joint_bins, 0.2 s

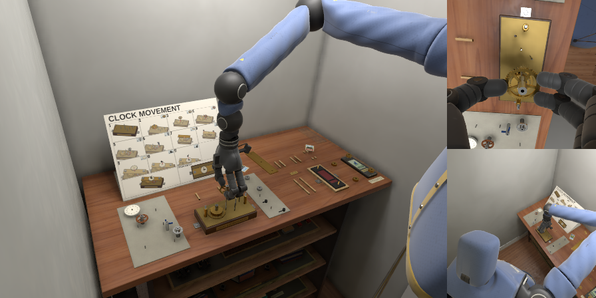R joints 97 27 -116 111 -67 -2 23, 669 -78 982, -1 0 -100, -86 51 1, 37, tips 0 -31 159, 15 29 159, -15 28 159. Torso joints 862. Base. Camera 293 613 1630, 42 -74 -53, -86 -52 4

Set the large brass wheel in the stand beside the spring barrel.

127 127 127 127 128 126 128 37 128 128 128 128 128 128 128 128 128 128 128 128 128
